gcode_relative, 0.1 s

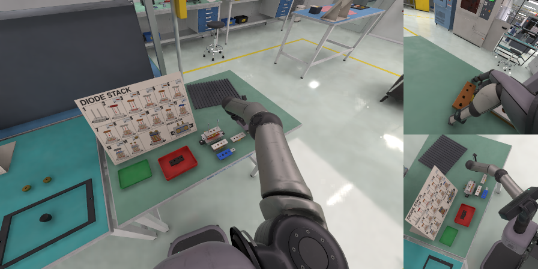R 516 -424 9, 11 -45 -88, -97 -25 0, 59, tips 13 -10 103, 13 88 104, 6 37 63, -9 34 55. Base. Head -18 52. Camera 123 -25 601, 58 -19 -79, -31 -95 0

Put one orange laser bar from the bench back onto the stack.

G91 G1 X0.0 Y0.0 Z0.0 A0.0 B0.0 C0.0 S46.9
